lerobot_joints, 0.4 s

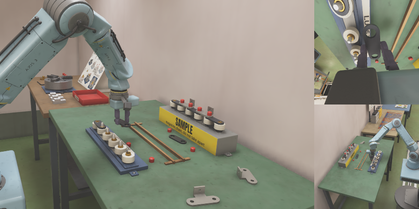R joints 25 38 50 109 -54 59 -69, 533 86 93, 1 1 -100, 99 13 1, 29. Torso joints 532. Base. Camera 132 -848 454, 50 82 -28, 86 -50 5
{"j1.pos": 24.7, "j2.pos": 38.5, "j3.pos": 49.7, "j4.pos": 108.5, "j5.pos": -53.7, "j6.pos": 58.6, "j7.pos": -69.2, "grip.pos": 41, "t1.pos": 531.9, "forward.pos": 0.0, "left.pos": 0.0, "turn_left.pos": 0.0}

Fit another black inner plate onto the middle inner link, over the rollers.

{"j1.pos": 30.0, "j2.pos": 32.3, "j3.pos": 50.8, "j4.pos": 119.5, "j5.pos": -49.6, "j6.pos": 51.6, "j7.pos": -59.0, "grip.pos": 0, "t1.pos": 531.5, "forward.pos": 0.0, "left.pos": -0.2, "turn_left.pos": 0.0}
